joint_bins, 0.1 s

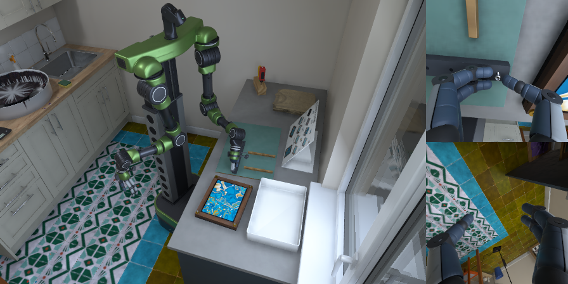R joints 100 -20 125 -20 -95 -100, 43 -496 76, 32 -13 -94, 95 0 32, 84, tips 0 -51 146, 12 50 147, -12 50 147. L joints -22 -8 107 29 -71 132, 409 30 36, 0 0 -100, 38 -93 0, 14, tips 0 16 130, 12 -15 131, -12 -15 130. Torso joints 679. Base. Camera 1133 -1055 1443, -47 57 -67, 79 61 -3

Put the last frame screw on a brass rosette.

128 128 128 128 128 128 170 128 128 128 128 128 128 128 128 128 128 128 128 128 128 128 8 128 128 128 128 128 128 128 128 128 128 128 128 128
